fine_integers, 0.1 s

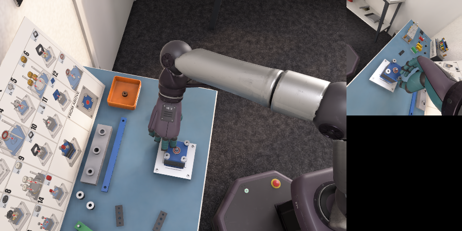R 473 -276 123, 0 -1 -100, 40 92 -1, 17, tips 15 31 124, 24 63 125, 6 62 125, -10 40 66, -21 39 60. Base. Camera 584 14 925, -15 -40 -91, -97 24 6
47342,-27605,12331,6361,30732,-181,1651,1511,3101,12393,2393,6260,12549,576,6244,12504,-987,4018,6593,-2101,3911,5960,0,0,0

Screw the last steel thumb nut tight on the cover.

47238,-27724,12235,-4403,31101,-10,1658,1526,3110,12394,2381,6325,12555,575,6190,12505,-996,3999,6551,-2071,3913,5978,-14,3,-1
